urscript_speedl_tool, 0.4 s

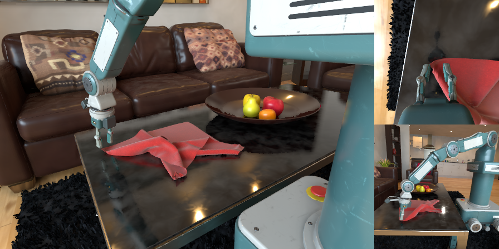R -279 308 633, -16 98 12, 59 0 81, 26. Base. Camera 790, -2 38 92, 100 5 0

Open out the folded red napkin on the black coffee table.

speedl(in_tool([-0.085, 0.004, -0.081, 0.00, -0.06, 0.36]), a=5)
rq_move(161)
set_base([0.000, 0.000, 0.000])
